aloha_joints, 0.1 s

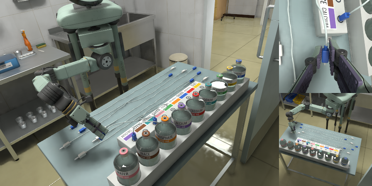R joints 67 95 -78 82 -59 78 -98, 804 -115 105, 24 55 -80, 85 27 45, 14. Torso joints 584. Base. Camera 1464 -99 666, -82 21 -53, 31 94 -12
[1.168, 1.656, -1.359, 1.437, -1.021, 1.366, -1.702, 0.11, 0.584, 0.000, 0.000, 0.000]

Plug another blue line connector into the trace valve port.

[1.187, 1.582, -1.298, 1.433, -0.953, 1.326, -1.712, 0.00, 0.584, 0.000, 0.000, 0.000]
